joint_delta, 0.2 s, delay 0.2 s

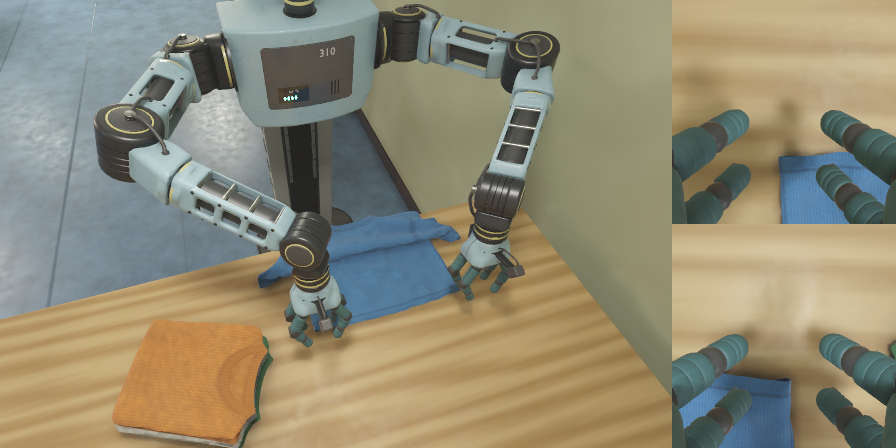R joints 100 27 -113 84 -92 64 -31, 579 -114 886, 26 0 -97, 0 -100 0, 39, tips 19 -28 131, 19 28 131, -19 28 131, -19 -29 131. L joints 99 42 -111 88 -94 65 -42, 585 218 886, 26 0 -97, 0 -100 0, 40, tips 19 28 131, 19 -28 131, -19 -29 131, -19 28 131. Torso joints 661. Base. Camera 839 -173 1567, -57 19 -80, 30 95 1

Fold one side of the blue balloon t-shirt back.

R488507488522478482524501t500500500i500500500m500501500r500500500 L493512480527482477522500t500500500i500500500m500500500r500500500 T499 B500500500
